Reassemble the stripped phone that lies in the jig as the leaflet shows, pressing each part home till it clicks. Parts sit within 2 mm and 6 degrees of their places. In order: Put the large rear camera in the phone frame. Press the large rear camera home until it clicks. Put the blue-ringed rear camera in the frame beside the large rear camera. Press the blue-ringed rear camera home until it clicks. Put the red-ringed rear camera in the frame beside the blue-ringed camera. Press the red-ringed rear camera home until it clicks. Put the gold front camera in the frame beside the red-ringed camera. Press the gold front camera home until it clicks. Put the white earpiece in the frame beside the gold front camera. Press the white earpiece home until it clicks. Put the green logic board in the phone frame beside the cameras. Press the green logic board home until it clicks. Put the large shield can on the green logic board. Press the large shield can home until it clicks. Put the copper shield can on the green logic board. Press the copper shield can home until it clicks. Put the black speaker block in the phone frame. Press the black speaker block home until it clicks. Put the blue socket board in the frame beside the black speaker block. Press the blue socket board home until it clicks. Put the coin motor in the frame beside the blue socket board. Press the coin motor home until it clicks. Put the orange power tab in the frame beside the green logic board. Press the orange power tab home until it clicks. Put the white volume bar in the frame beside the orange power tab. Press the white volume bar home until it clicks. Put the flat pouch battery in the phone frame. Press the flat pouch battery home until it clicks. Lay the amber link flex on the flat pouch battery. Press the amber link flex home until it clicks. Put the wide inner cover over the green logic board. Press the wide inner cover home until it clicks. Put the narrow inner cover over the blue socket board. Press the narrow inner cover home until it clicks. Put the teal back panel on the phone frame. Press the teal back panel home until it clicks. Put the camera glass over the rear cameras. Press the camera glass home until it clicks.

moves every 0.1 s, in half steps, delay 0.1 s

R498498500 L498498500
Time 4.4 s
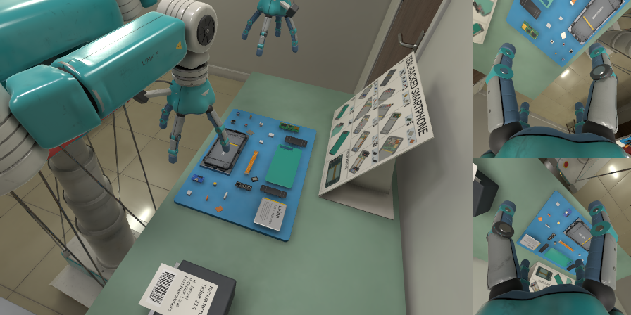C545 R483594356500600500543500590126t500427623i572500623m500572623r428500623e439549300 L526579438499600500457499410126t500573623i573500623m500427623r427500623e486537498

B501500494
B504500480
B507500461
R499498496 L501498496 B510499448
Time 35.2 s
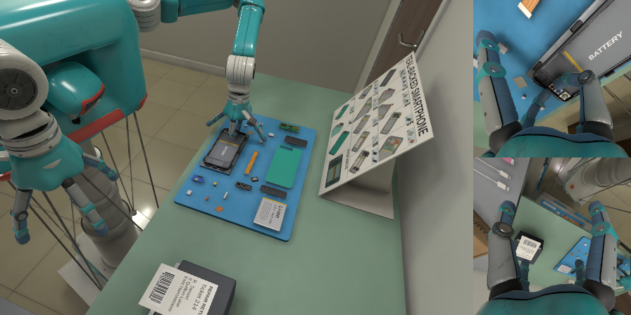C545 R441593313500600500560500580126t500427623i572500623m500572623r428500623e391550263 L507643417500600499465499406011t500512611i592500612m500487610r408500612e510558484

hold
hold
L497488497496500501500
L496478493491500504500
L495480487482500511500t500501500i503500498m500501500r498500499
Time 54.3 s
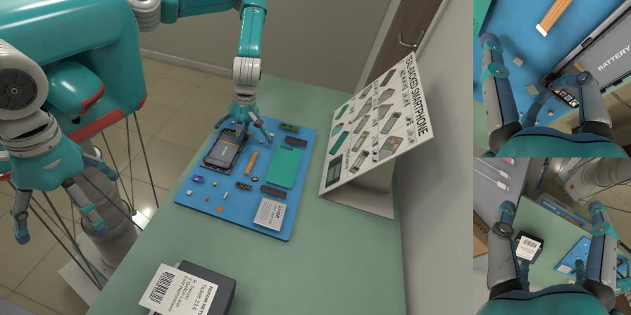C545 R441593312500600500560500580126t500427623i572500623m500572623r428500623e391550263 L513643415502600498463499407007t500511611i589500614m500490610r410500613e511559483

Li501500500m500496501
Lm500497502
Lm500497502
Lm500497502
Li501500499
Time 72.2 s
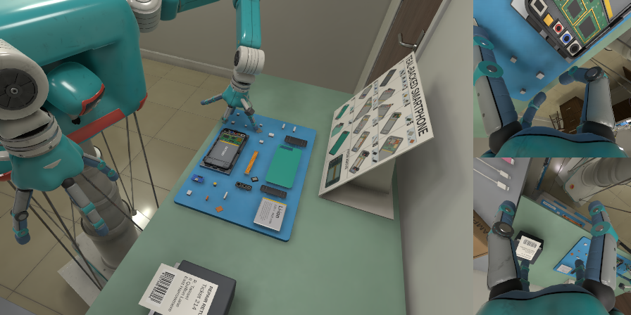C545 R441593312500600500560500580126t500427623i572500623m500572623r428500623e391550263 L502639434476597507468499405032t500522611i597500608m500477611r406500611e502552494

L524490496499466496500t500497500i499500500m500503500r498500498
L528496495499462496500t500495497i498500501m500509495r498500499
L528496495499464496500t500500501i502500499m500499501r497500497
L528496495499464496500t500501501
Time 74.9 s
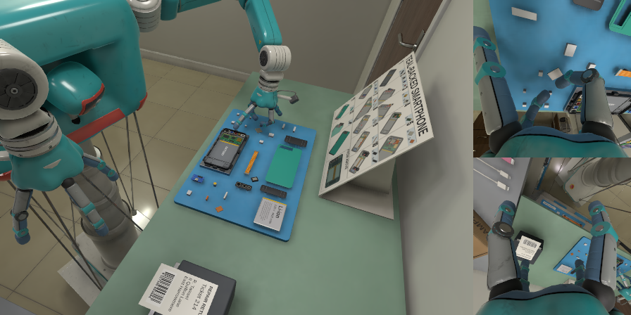C545 R441593312500600500560500580126t500427623i572500623m500572623r428500623e391550263 L525641429489599492554499416016t500515609i596500609m500486609r405500609e505554492

L500498498501536498500i501500499
L500496500501534498500
L500496500501534498500
L500498498501536498500m500499501
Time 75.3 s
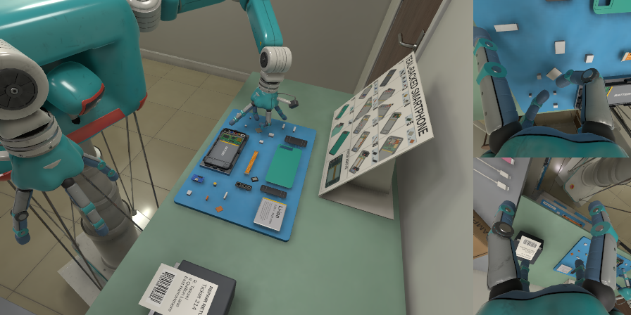C545 R441593312500600500560500580126t500427623i572500623m500572623r428500623e391550263 L526641429490599497527500404020t500517611i595500610m500484611r403500608e506554490

L500498498501536498500
L500498498500534498500
L498498499500534498500
L498498499501536498500
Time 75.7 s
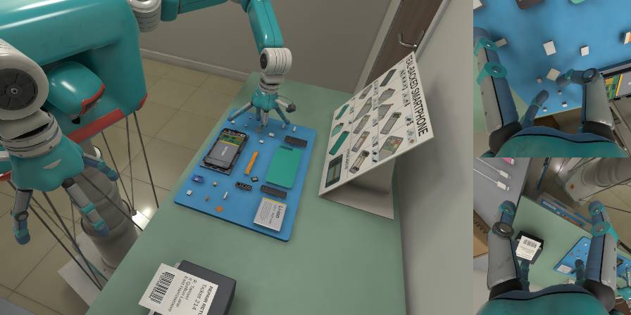C545 R441593312500600500560500580126t500427623i572500623m500572623r428500623e391550263 L526641428491600499504499400021t500517611i595500610m500483611r403500608e506555489

L500498498501536496500
L500498498499536496500
L500500500500534498500
L500500500500534498500e503496495
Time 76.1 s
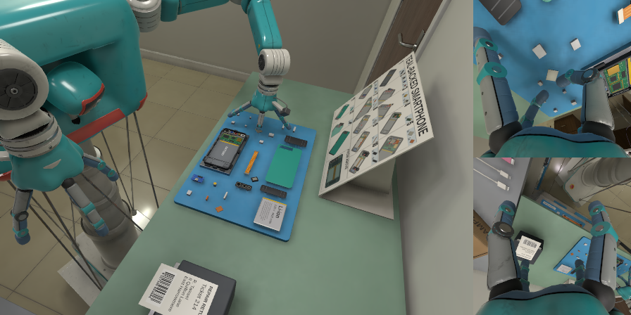C545 R441593312500600500560500580126t500427623i572500623m500572623r428500623e391550263 L526641428493600502474500404021t500517611i595500610m500483611r403500608e507556489

L500500498500534498500
L500498498498536499500
L500500498498536499500
L500500500499536496500
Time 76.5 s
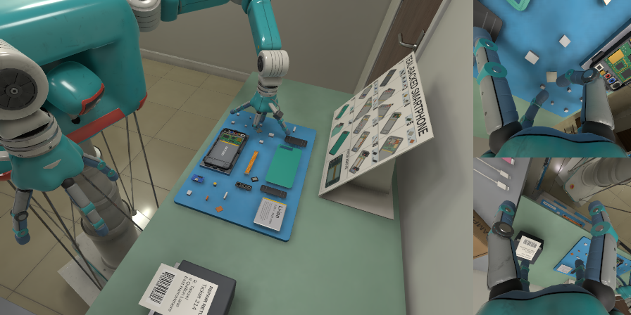C545 R441593312500600500560500580126t500427623i572500623m500572623r428500623e391550263 L526642427495600502452499412021t500517611i595500610m500483611r403500608e507555488

L498500499499534496500
L500500498498534499500
L500500498498536499500
L500500500498536499500
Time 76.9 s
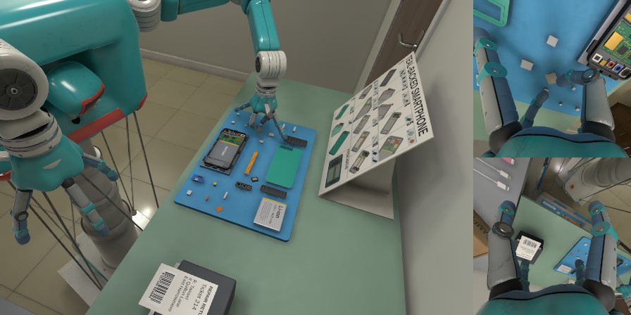C545 R441593312500600500560500580126t500427623i572500623m500572623r428500623e391550263 L526643427498600502428499430021t500517611i595500610m500483611r403500608e507556488

L500502500498536499500
L500504500498534499500
L500506498497534497500
L500508498498530499500
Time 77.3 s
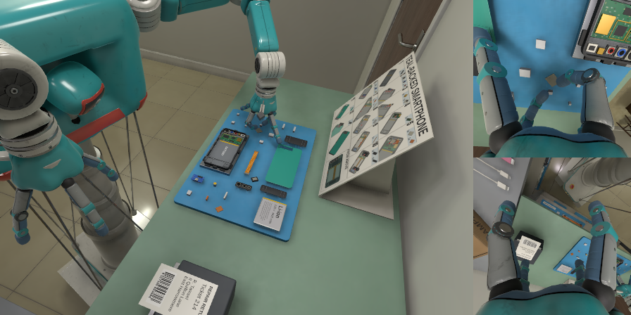C545 R441593312500600500560500580126t500427623i572500623m500572623r428500623e391550263 L526644427499600500414499449021t500517611i595500610m500483611r403500608e507556488

L498508500500524500500
L498506500500512500500
hold
hold
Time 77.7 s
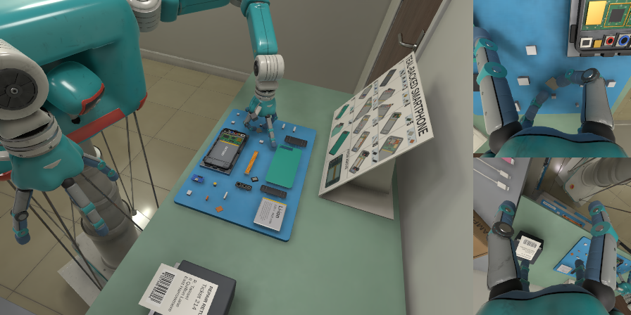C545 R441593312500600500560500580126t500427623i572500623m500572623r428500623e391550263 L526646426499600500408499462021t500517611i595500610m500483611r403500608e508557488

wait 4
L500500500
L500506500
L498508500
L499506502
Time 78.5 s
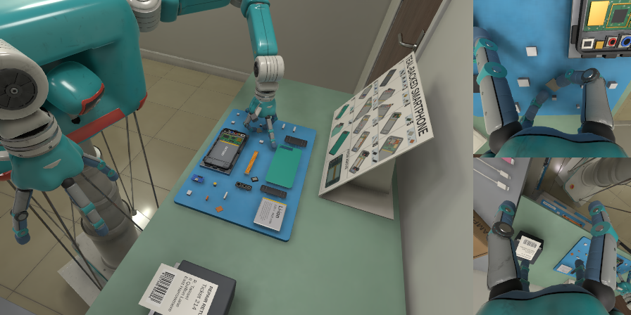C545 R441593312500600500560500580126t500427623i572500623m500572623r428500623e391550263 L527647426499600500408499462021t500517611i595500610m500483611r403500608e508558488

L499504502
hold
L498500500
Lt500499500m500501500
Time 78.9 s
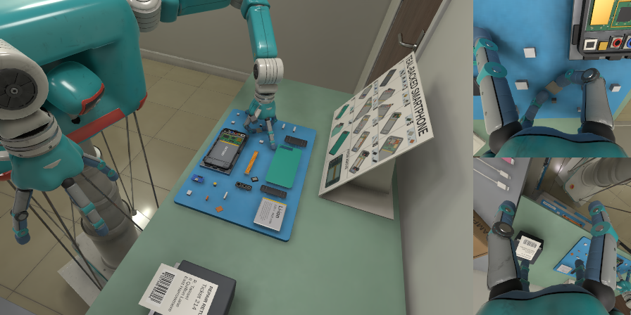C545 R441593312500600500560500580126t500427623i572500623m500572623r428500623e391550263 L526648426499600500408499461020t500517611i595500610m500483611r403500608e508558487

Lt500498499i499500500m500504498r502500501
Li498500502r503500503
Lt500498499i498500502r504500503
Li499500501r505500504
Li498500501m500501500
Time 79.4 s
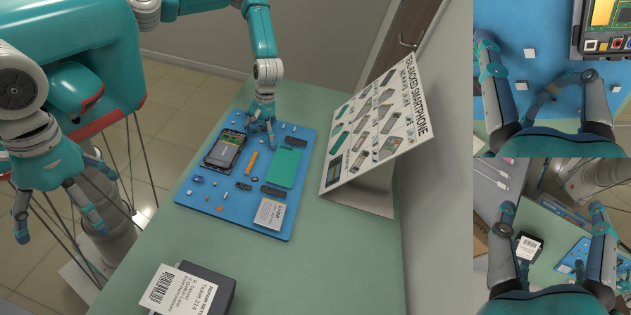C545 R441593312500600500560500580126t500427623i572500623m500572623r428500623e391550263 L526648426499600500408499461015t500515610i593500611m500487609r407500611e508558487

Lt500499500r505500504
Li498500502m500501500r505500504
Lt500499500i495500504m500501500
Lr504500503
Lt500499500i497500502r503500502
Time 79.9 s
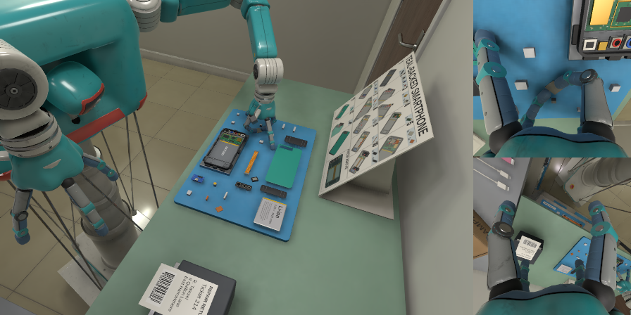C545 R441593312500600500560500580126t500427623i572500623m500572623r428500623e391550263 L526648426499600500408499461014t500514610i591500613m500487610r408500612e508558487

Lm500502499
Lt500498499i497500502r504500503
Li496500503r505500503
Li495500503
L498496500
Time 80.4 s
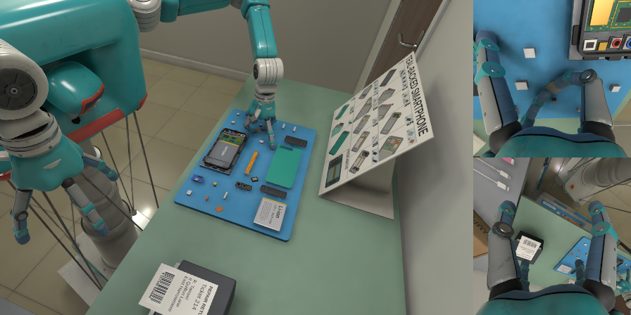C545 R441593312500600500560500580126t500427623i572500623m500572623r428500623e391550263 L526648426499600500408499461013t500514610i591500613m500487610r409500613e508558487

L498480500i495500503r504500503
L494464500500496500500i497500502r503500502
L482464492500486498500
L470474487500474498500i499500501r501500501
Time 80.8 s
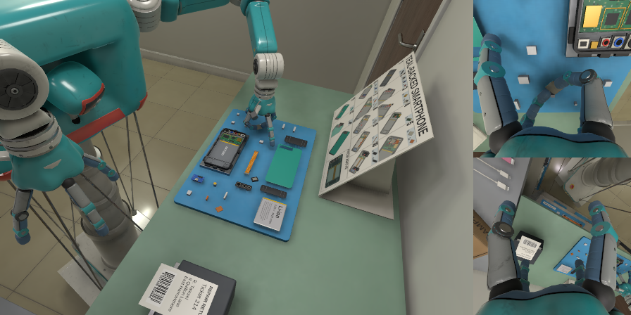C545 R441593312500600500560500580126t500427623i572500623m500572623r428500623e391550263 L525642425500600500410500457013t500514610i587500615m500487610r413500615e507556489

L465484484500466500500e501490498
L463488483500464500500
L460492481500464500500
L458494482500464500500
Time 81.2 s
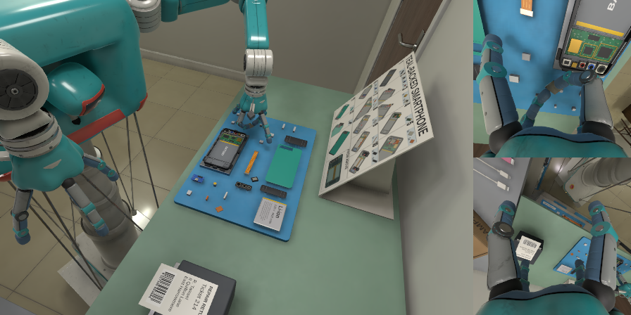C545 R441593312500600500560500580126t500427623i572500623m500572623r428500623e391550263 L517640422500600500424500435013t500514610i586500616m500487610r413500616e508555487

L458496482498464500500
L460498481498464500500
L460498481500464500500
L460500481500466502500
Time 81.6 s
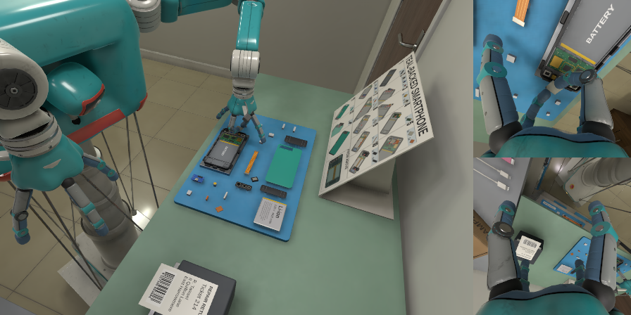C545 R441593312500600500560500580126t500427623i572500623m500572623r428500623e391550263 L507640417500600500446500416013t500514610i586500616m500487610r413500616e509557485

L465502482500468500500
L470504487500472500500
L475504490500478500500
L482506494500486500500
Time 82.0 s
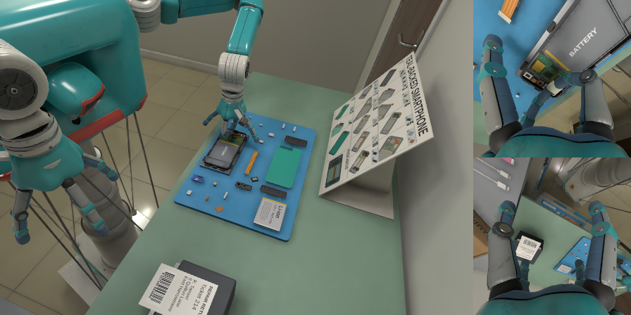C545 R441593312500600500560500580126t500427623i572500623m500572623r428500623e391550263 L501641414500600500462500407013t500514610i586500616m500487610r413500616e511560481

hold
L498500500500498500500
hold
hold
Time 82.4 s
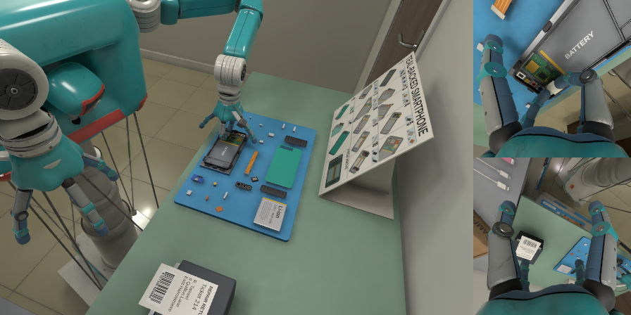C545 R441593312500600500560500580126t500427623i572500623m500572623r428500623e391550263 L500642414500600500465500406013t500514610i586500616m500487610r413500616e512561481

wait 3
L498500500
L500504500
L500506500
L498504499
hold
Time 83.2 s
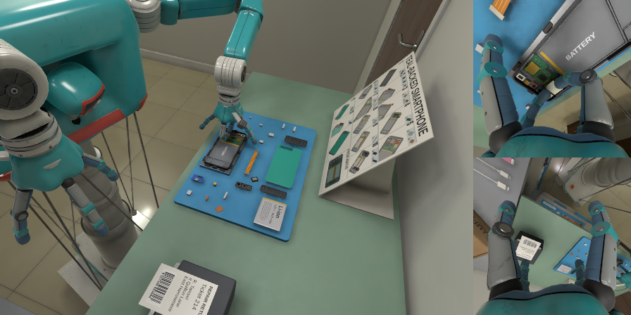C545 R441593312500600500560500580126t500427623i572500623m500572623r428500623e391550263 L501643414500600500465500406013t500514610i586500616m500487610r413500616e512562480

Lm500502499
L500498502t500499500m500501500
Lt500501500m500499500
Lt500503500m500498500
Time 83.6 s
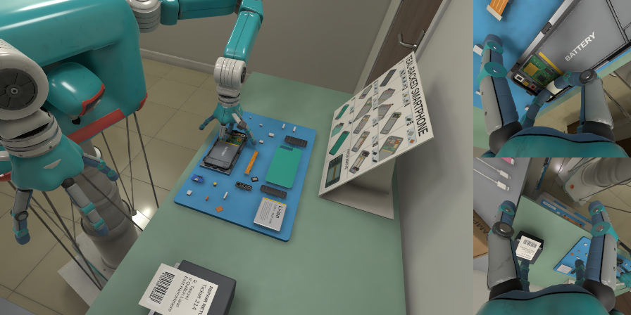C545 R441593312500600500560500580126t500427623i572500623m500572623r428500623e391550263 L501643414500600500465500406013t500514611i586500616m500487610r413500616e512562480

L498498500
Li505500497m500497500r495500497
Li507500495m500498501r493500495
Li507500494r493500495
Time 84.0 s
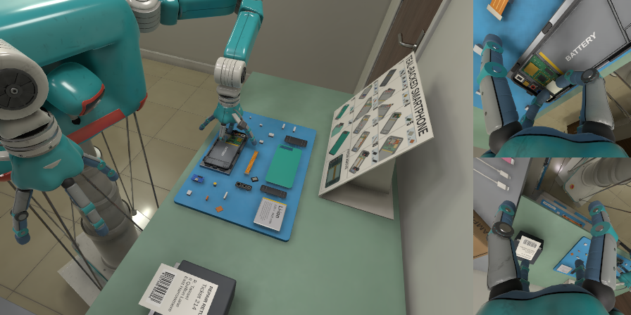C545 R441593312500600500560500580126t500427623i572500623m500572623r428500623e391550263 L501643414500600500465500406019t500517611i589500614m500485610r410500614e512562480

Li505500496
Lt500500501m500499501r497500498
hold
L498496500498500500500
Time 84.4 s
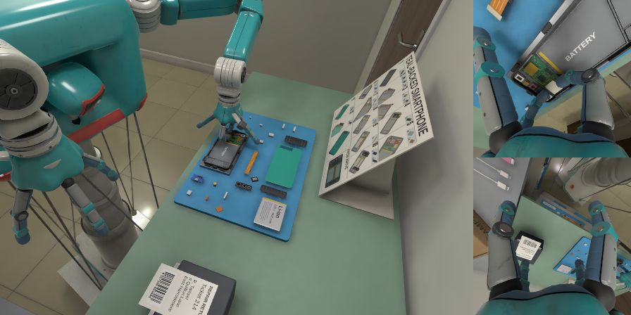C545 R441593312500600500560500580126t500427623i572500623m500572623r428500623e391550263 L500643414500600500465500406019t500517611i596500609m500484611r405500610e512562480

L497488497494500501500m500498501r499500499
L494480491491500504500m500499500r498500498
L492480484483500506500i500500499
L488486478475502508500
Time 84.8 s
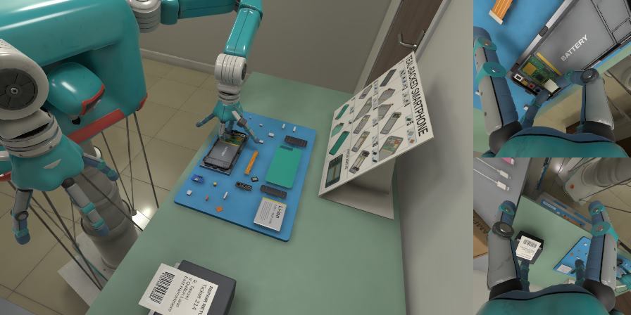C545 R441593312500600500560500580126t500427623i572500623m500572623r428500623e391550263 L499640410496599490465489407020t500517611i595500610m500483611r406500610e511560483

L486494479472502511500i501500499r497500497
L486498479474500511500i502500498
L489502482479500507500i502500498e493500512
L493506489485500506500i503500497r498500498e495502505
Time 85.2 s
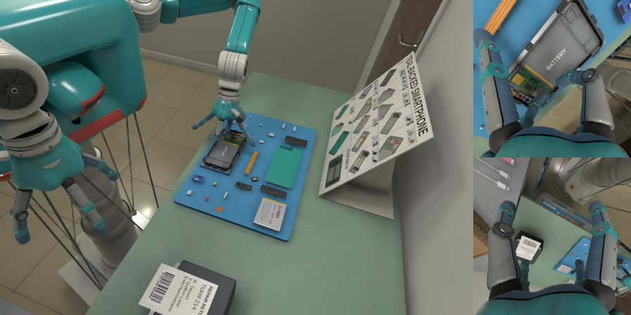C545 R441593312500600500560500580126t500427623i572500623m500572623r428500623e391550263 L497641406489596473466471411020t500517611i593500612m500483611r406500610e509560487

L497508495e499504504
L498508499i503500497e502506500
L498506500e502504500
L498508500e502506500
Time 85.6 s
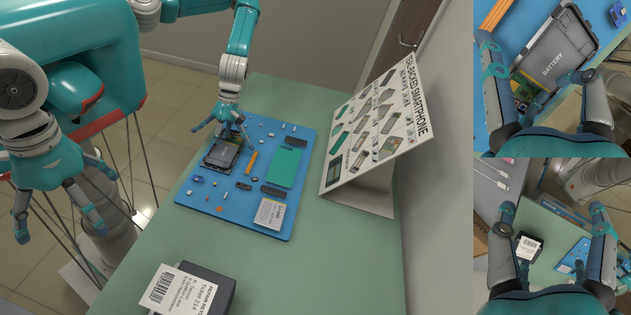C545 R441593312500600500560500580126t500427623i572500623m500572623r428500623e391550263 L496642405489595471466469411019t500517611i592500612m500484610r406500611e508560487

L498510500e502506500
L498512500
L498514499m500499502
L498514499m500498503
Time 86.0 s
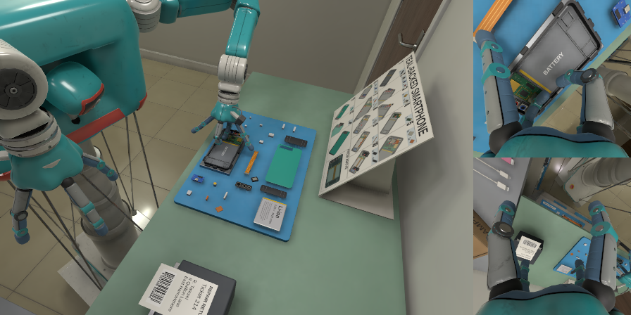C545 R441593313500600500560500580126t500427623i572500623m500572623r428500623e391550263 L497642406489595472466470411018t500517611i592500612m500485609r406500611e509561487

Lm500497504
hold
Lm500496505
hold
L498510499m500496505
L497496497
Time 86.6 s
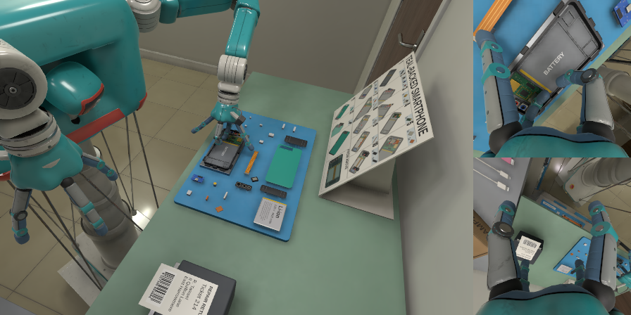C545 R441593313500600500560500580126t500427623i572500623m500572623r428500623e391550263 L497642406490596472466471411018t500517612i592500612m500485610r406500611e509561486

L499480494497498503500i504500496m500497503
L499462480498492500500t500496498i504500497m500504497r498500498
L497450464503484497500t500498500m500503498r497500497
L496456445507476496500
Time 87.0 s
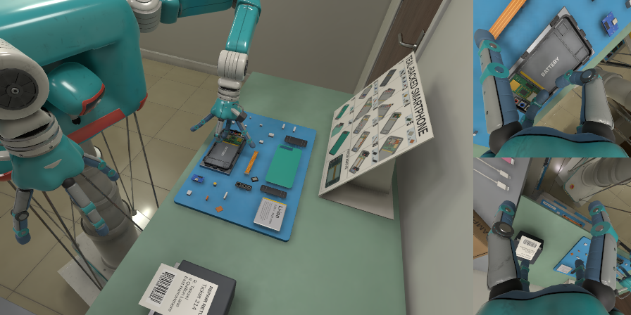C545 R441593313500600500560500580126t500427623i572500623m500572623r428500623e391550263 L496636401491596472472471409016t500514611i594500610m500485611r407500611e510559484

L501468432509470496500i502500498
L502480427510466498500
L500486426510466498500e531516403
L498490428512468497500e524514401
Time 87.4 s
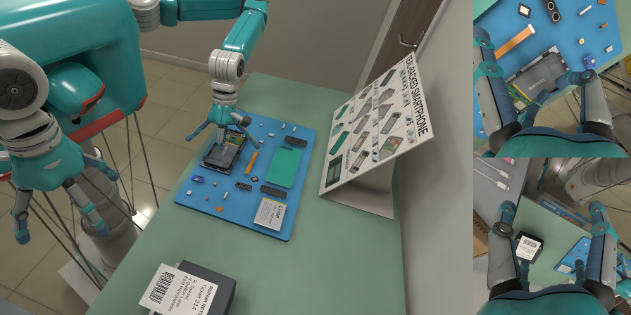C545 R442593312500600500560500580126t500427623i572500623m500572623r428500623e391550263 L497631386499598479494479402016t500515612i596500609m500485611r407500611e518563466

L500494428512468497500e518510399
L500500426510466499500e510516401
L498504426511466501500e502520402
L500506428511468501500e497512408
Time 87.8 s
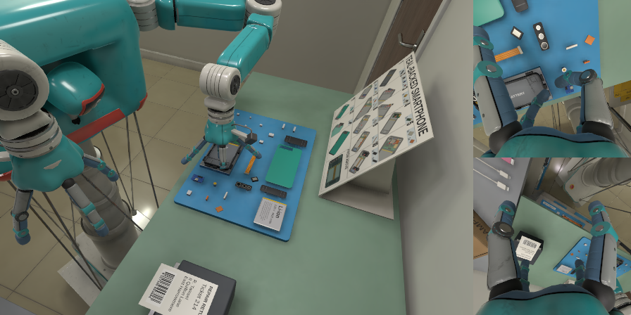C545 R442593312500600500560500580126t500427623i572500623m500572623r428500623e391550263 L497632370503599488518488402016t500515612i596500608m500485611r407500611e520566444

L501514430511468501500e489518408
L501522430511468501500e483524409
L499528432511470501500
L498538445509476502500
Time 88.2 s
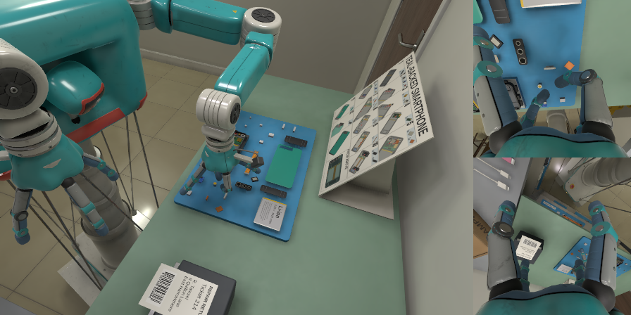C545 R441593312500600500560500580126t500427623i572500623m500572623r428500623e391550263 L497637355503600498541497409016t500515612i596500608m500485611r407500611e517571424

L500538459504482501500
L500536477502490501500
L499528490500496500500
L500514498
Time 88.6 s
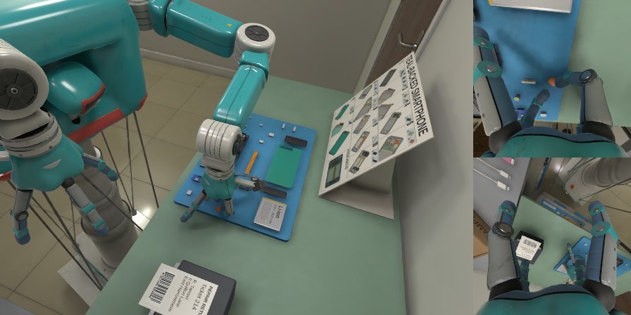C545 R442593312500600500560500580126t500427623i572500623m500572623r428500623e391550263 L497645349503600501549500413016t500515612i596500608m500485611r407500611e514576417

hold
L499498502500500500500
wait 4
L498500500
L496504501
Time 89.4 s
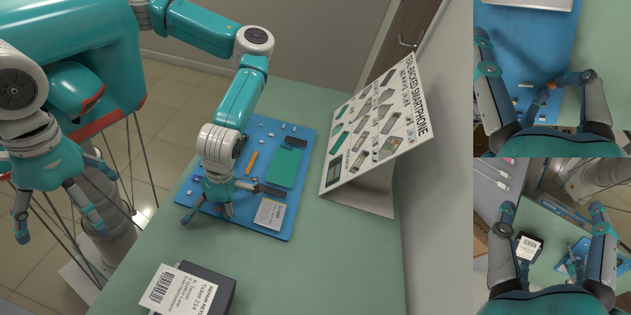C545 R441593312500600500560500580126t500427623i572500623m500572623r428500623e391550263 L497646349503600501549500413016t500515612i596500608m500485611r407500611e513576417

L496506501
L496506501
L499504502
L499502502
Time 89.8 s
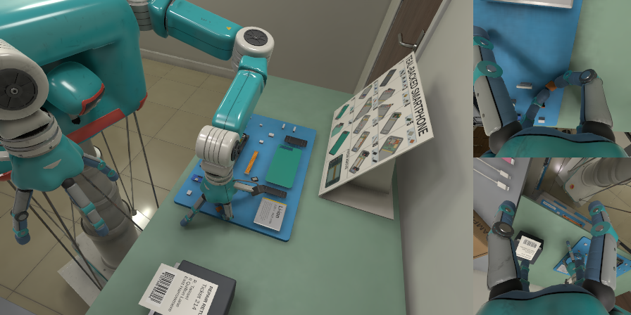C545 R441593312500600500560500580126t500427623i572500623m500572623r428500623e391550263 L497647349503600501549500413016t500515612i596500608m500485611r407500611e513577417

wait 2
Lt500498499i499500501m500503499r498500498
Lt500497498i496500503m500504498r499500500
Li495500504r501500501
Li495500504
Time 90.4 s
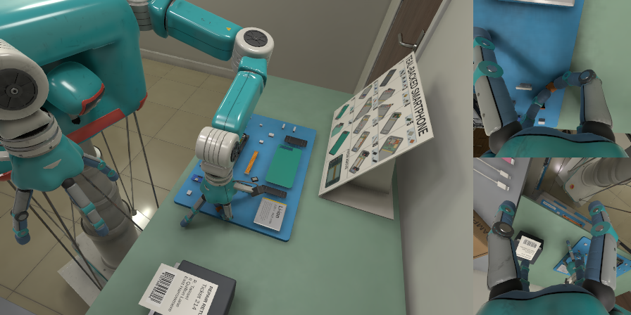C545 R441593312500600500560500580126t500427623i572500623m500572623r428500623e391550263 L497648349503600501549500413010t500512610i592500612m500488610r407500611e513577417

Lt500498501i503500497m500502501r497500497
Lt500497502m500503502
Lt500501500i504500497m500500501
Lt500500498i499500501m500502497r499500499
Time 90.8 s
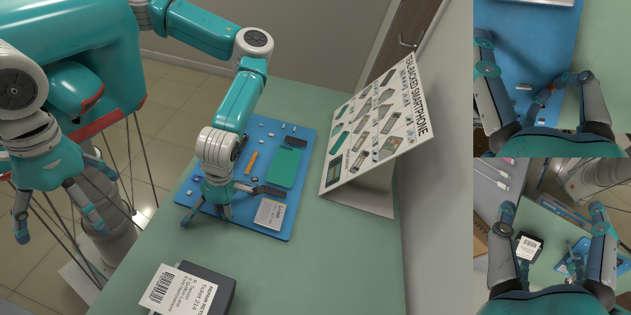C545 R441593312500600500560500580126t500427623i572500623m500572623r428500623e391550263 L497648349503600501549500413009t500511612i596500609m500489612r407500611e513577417

Li497500503r501500500
Lt500497499i495500504m500504498r501500501
Li495500504m500503500
Li495500504r499500499
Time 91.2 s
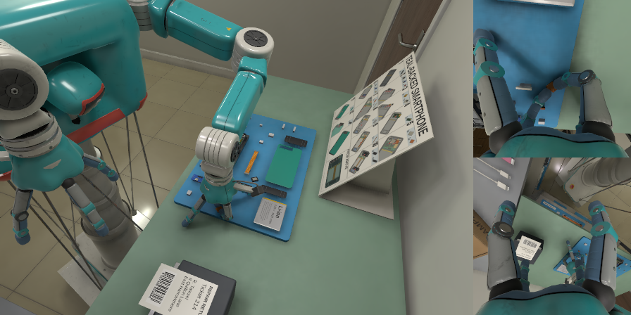C545 R441593312500600500560500580126t500427623i572500623m500572623r428500623e391550263 L497648349503600501549500413009t500512611i591500613m500489611r409500613e513577417

Li495500503m500504498
L499490502i497500502
L499474504i498500501r502500501
L502464518500506498500
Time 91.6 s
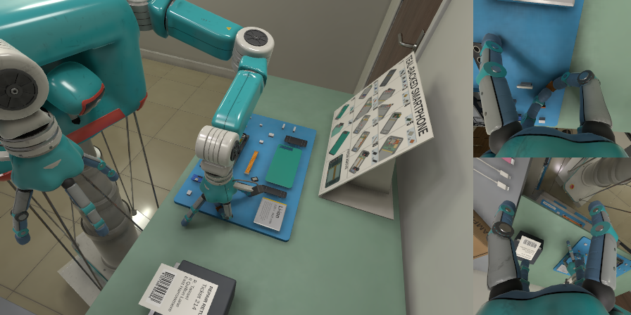C545 R442593312500600500560500580126t500427623i572500623m500572623r428500623e391550263 L497646349503600501549500413009t500511611i587500615m500489611r410500613e514576417

L505466544500518500500r504500503
L507474566500526500500
L509482582500532500500
L510486588500534500500
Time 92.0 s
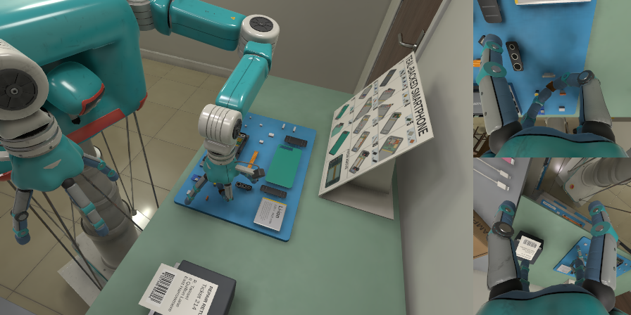C545 R442593312500600500560500580126t500427623i572500623m500572623r428500623e391550263 L499640362503600500532499405009t500511611i586500616m500489611r413500616e518571430

L510490588502536500500
L510492588502536500500
L511496590500536500500
L511498590500534500500
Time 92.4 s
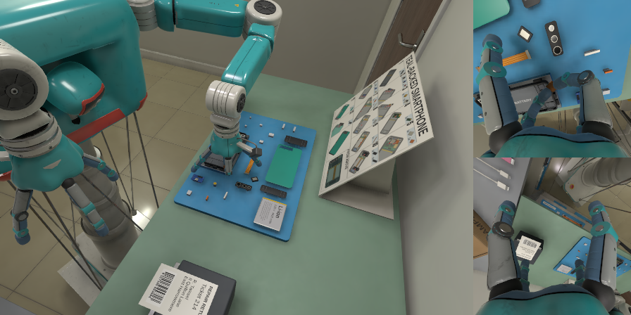C545 R442593312500600500560500580126t500427623i572500623m500572623r428500623e391550263 L501639381504600499506499400009t500511611i586500616m500489611r413500616e520567449

L508498589502534501500
L510500586502536501500
L510502586500534500500
L510504578500530500500
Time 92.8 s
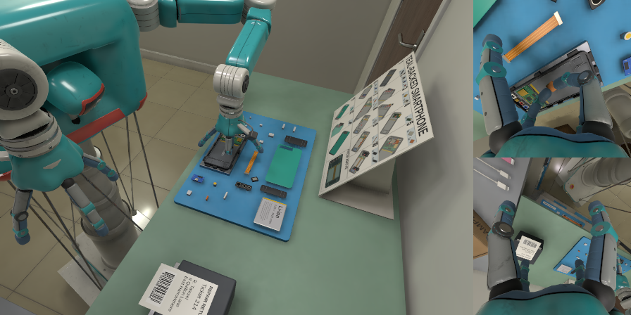C545 R442593312500600500560500580126t500427623i572500623m500572623r428500623e391550263 L504640402503600499477499403009t500511611i586500616m500489611r413500616e517563468

L507506566500526500500e478476561
L505508550500522500500
L505510534502514500500
L503508520500508500500
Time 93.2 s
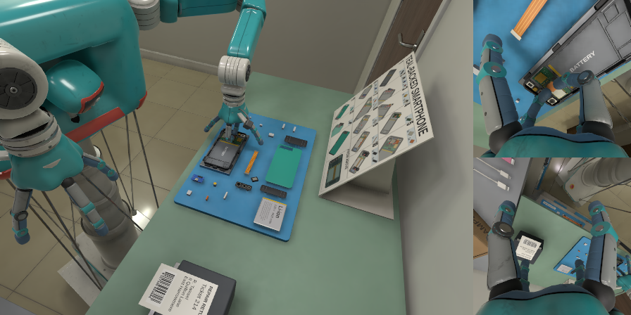C545 R441593312500600500560500580126t500427623i572500623m500572623r428500623e391549262 L505642411503600498464500407009t500511611i586500616m500489611r413500616e513559479

hold
L499498502
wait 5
L500500500
L500504500502498500500
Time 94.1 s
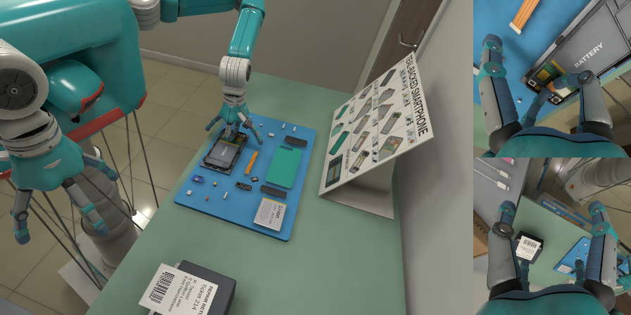C545 R441593312500600500560500580126t500427623i572500623m500572623r428500623e391549263 L505642412503600498463499407009t500511611i586500616m500489611r413500616e512559480

L500506500
hold
L498500500
Lm500503499
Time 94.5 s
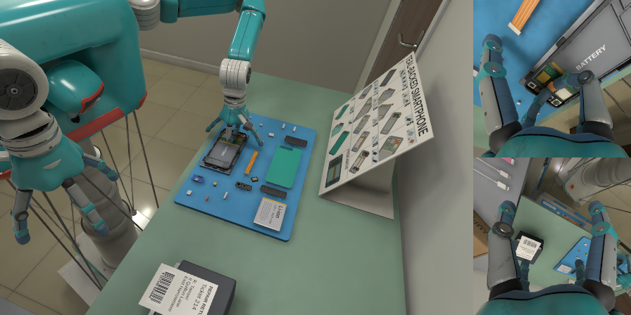C545 R441593312500600500560500580126t500427623i572500623m500572623r428500623e391549263 L505643412503600499464500407009t500511611i586500616m500489611r413500616e513560479

Lt500499500m500501500
L500498502t500501500m500499500
Lt500503500m500498500
Lt500503500m500497500
